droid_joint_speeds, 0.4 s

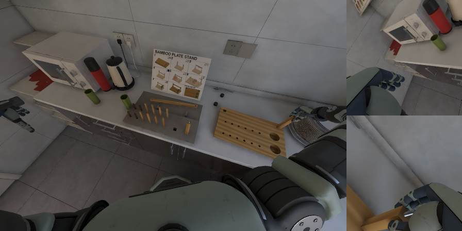R joints 138 61 -51 62 -29 -16 -21, 346 -743 947, 0 0 -100, 84 -54 0, 16, tips 13 24 105, 20 53 106, 5 53 106, -8 35 49. L joints 168 0 -44 121 -12 -12 1, 415 450 1156, 0 0 -100, -82 -57 0, 81, tips 13 10 103, 18 -89 104, 3 -89 105, -11 -90 102. Torso joints 781. Base. Head -10 56. Camera 123 -15 1501, 54 -10 -83, -17 -98 0

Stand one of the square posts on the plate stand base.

[0.00, 0.00, 0.00, 0.00, 0.00, 0.00, 0.00, 0.83, -0.002, -0.017, 0.004, 0.001, 0.009, 0.003, 0.000, 0.007, 0.003, 0.000, 0.000, 0.000, 0.00, 0.00, 0.00, 0.00, 0.00, 0.00, 0.00, 0.00, 0.000, 0.000, 0.000, 0.000, 0.000, 0.000, 0.000, 0.000, 0.000, 0.000, 0.000, 0.000, 0.000, 0.000, 0.000, 0.000, 0.00, 0.00]
